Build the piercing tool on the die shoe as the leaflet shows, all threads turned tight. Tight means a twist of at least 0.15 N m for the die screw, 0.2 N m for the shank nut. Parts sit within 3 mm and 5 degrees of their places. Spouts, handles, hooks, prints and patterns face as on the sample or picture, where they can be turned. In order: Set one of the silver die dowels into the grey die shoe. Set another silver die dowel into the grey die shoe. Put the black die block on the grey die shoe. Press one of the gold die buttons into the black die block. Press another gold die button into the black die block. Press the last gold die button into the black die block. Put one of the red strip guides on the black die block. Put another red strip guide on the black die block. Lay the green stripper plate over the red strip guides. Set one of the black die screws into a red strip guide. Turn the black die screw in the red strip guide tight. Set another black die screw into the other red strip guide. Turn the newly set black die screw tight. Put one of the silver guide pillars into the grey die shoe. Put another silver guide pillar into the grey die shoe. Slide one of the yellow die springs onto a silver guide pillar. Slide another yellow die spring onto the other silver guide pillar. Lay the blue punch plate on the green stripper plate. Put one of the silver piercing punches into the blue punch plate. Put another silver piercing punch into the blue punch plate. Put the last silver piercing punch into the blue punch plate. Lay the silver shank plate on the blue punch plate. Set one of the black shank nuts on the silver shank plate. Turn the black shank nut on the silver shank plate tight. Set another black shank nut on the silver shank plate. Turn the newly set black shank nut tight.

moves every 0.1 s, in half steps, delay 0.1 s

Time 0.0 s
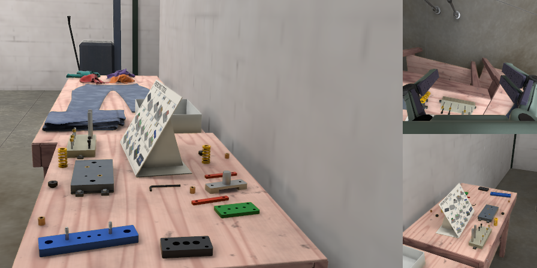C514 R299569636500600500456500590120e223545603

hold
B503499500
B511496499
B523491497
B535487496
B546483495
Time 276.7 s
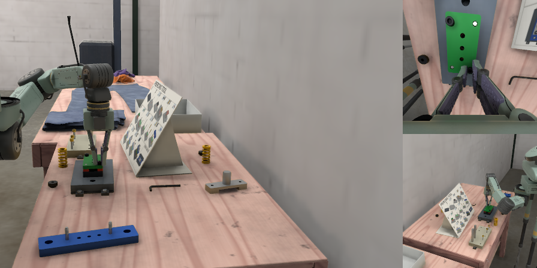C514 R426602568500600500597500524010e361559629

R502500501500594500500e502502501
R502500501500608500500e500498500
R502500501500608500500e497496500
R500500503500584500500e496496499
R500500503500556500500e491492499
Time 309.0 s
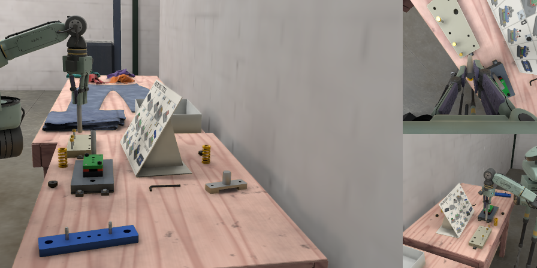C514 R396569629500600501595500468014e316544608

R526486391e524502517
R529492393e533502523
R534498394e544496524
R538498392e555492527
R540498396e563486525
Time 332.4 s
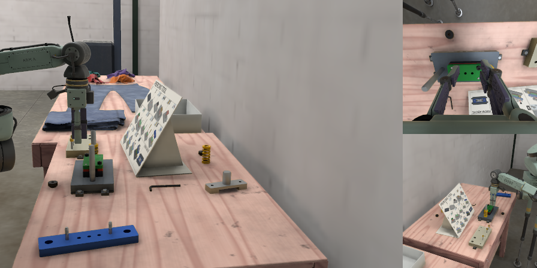C514 R411588579500600500483500598044e323546581

R610500487501518498500e613494548
R611500486500518500500e612484533
R612500484498516499500e614484522
R610502483500514497500e608486513
R609500485502512497500e612506516
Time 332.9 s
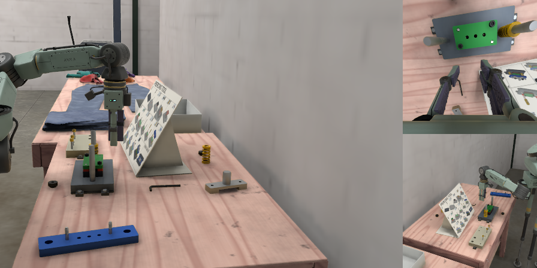C514 R439587575499600500495500600044e353544593

R610500483501510498500e619522516
R610500483
R612502484
R610500487
R609500494502496497500e599498475
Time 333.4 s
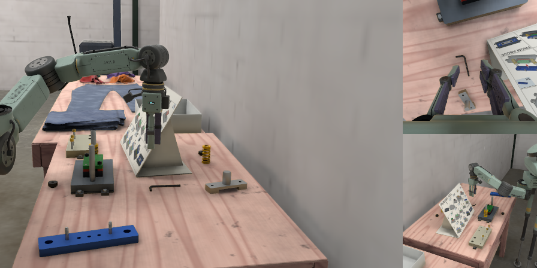C514 R467588570499600500502501600044e383545594

R609500506502492497500e594498468
R610500522501496498500e594504464
R604500537504502501500e593508458
R592502553512508504500e591506452
R578500566521514508500e587504444
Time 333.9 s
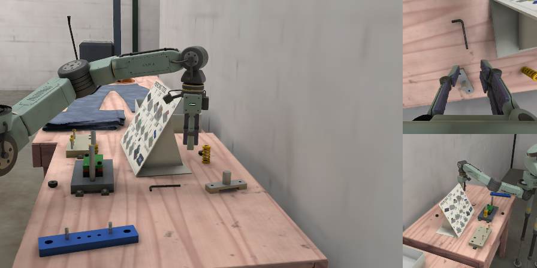C514 R493587571499600500499500600044e409546585

R561502573526520511500e577504444
R541506573525524513500e561506452
R520510568522526513500
R510514566521528515500
R502522563520528517500
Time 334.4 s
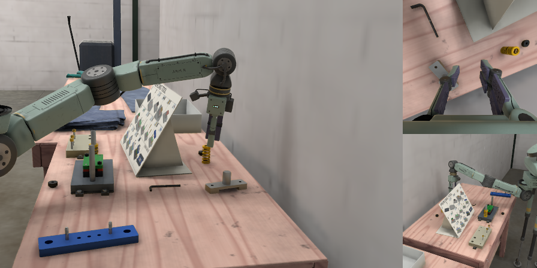C514 R510589589490598519518483597044e428548572

R496530561520528520500
R492532563520528520500
R491532565519526521500
R490526562517526522500
R493520554514524522500
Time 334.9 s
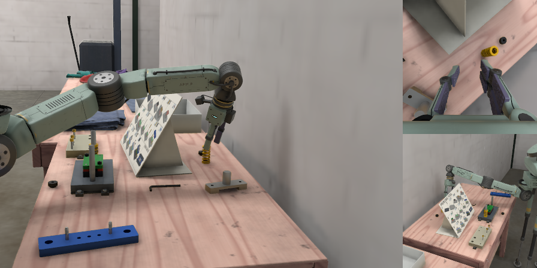C514 R509596604481590539545473585044e432553570

R496510534510516514500
R498504513
hold
hold
R500502520505510511500
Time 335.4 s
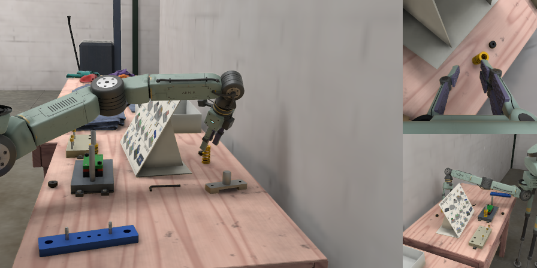C514 R508598612476585547557473577044e433555570

R498502540508522520500
R496502547507526525500e515506486
R496500544507526525500
R497498539504526525500
R499500536504526525500
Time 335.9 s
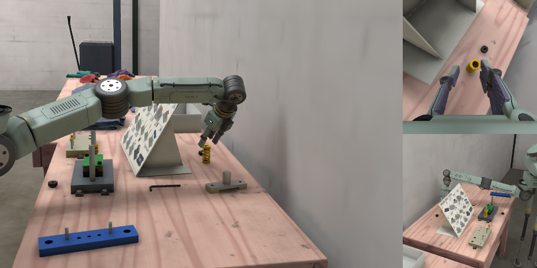C514 R507599620472578556573479566044e436556567

R499504526503524524500
R498508516502522521500
R499508512499518519500
R499506512499516519500
R500506507499512512500
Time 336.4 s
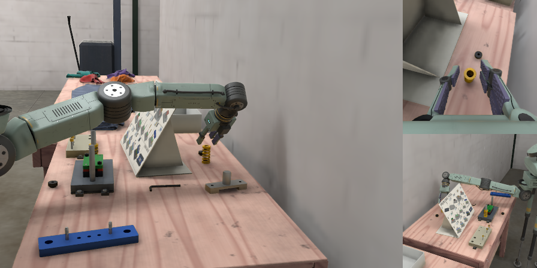C514 R507600626469572562586493550044e438559566

hold
R500502500
hold
hold
hold
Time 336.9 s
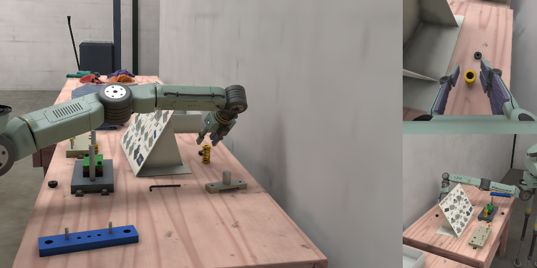C514 R507601628469570564590500544044e438560566

R500504500
R503512500
R503526500
R500536500
R500540500
R500538500
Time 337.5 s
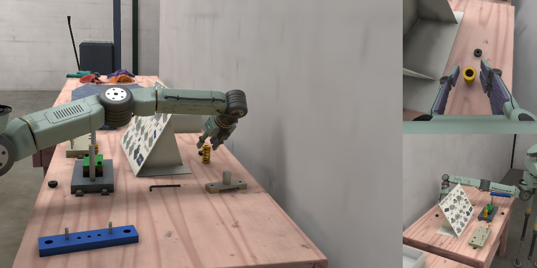C514 R507605627469570564590500544044e438562567

R500530500
R499520502
hold
hold
R501500498500500500481
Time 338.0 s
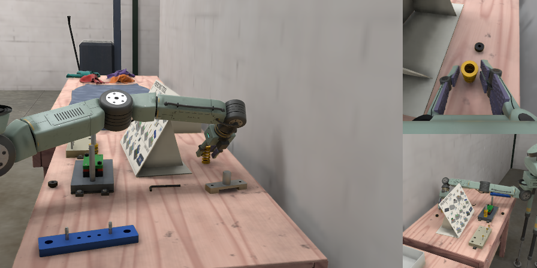C514 R507612628469570564590500544044e438565568

hold
hold
hold
hold
hold
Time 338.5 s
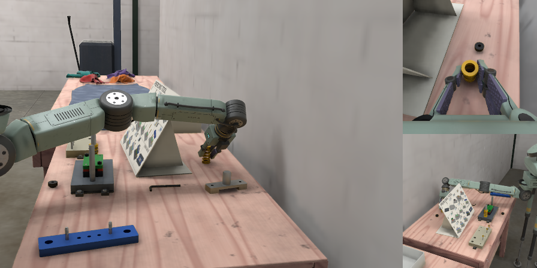C514 R507612627468570564590500544029e438565568

R500500500500500500494
hold
hold
R500498497
R499498492
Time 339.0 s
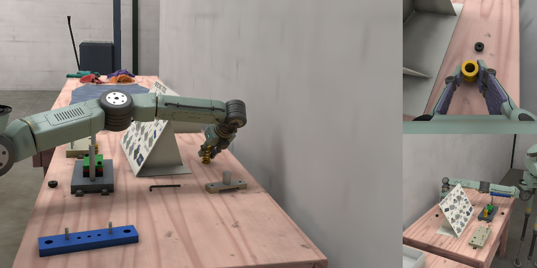C514 R507612627468570564590500544029e438565568

R497494483e496484502
R496492475
R494492464
R493496458
R492496450
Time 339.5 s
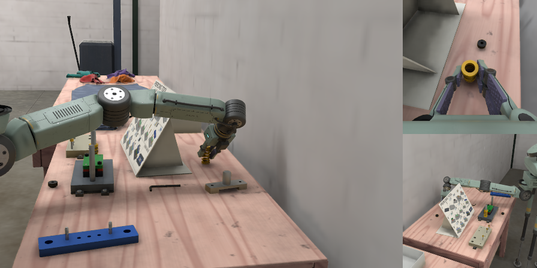C514 R506611622469570564590499544029e436562569

R491498440
R490498431
R488498430e494478498
R488500430
R490500431
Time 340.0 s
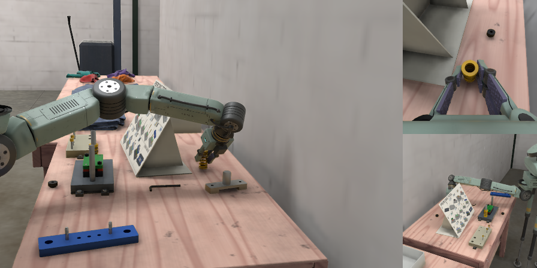C514 R504610607469570564590499544029e433557571

R491500430
R491500430
R492500433
R491500437e506490487
R491502444e506490487
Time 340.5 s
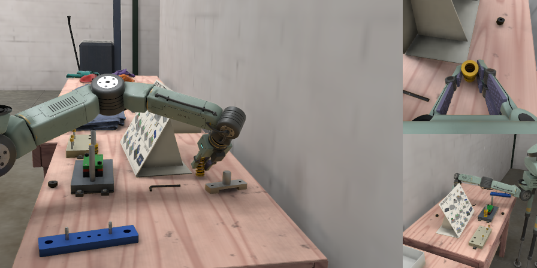C514 R501610589469570564590499544029e433554570

R492504450
R495506462
R496506470
R497504480
R498502486500500500515
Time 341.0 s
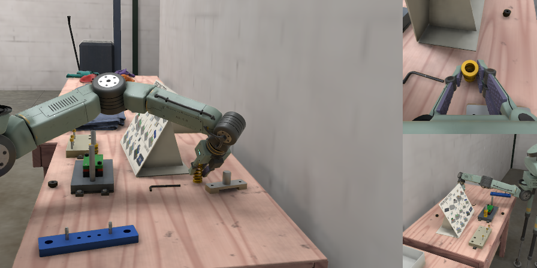C514 R500612577469570564590500544029e435553567

hold
hold
hold
hold
hold
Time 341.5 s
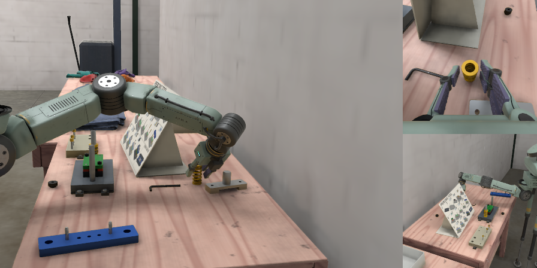C514 R499612575469570564590500544044e435553567

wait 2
R500490500
R500476500
R500452500
R500436500e492462487
R500430500497500500500e488456486
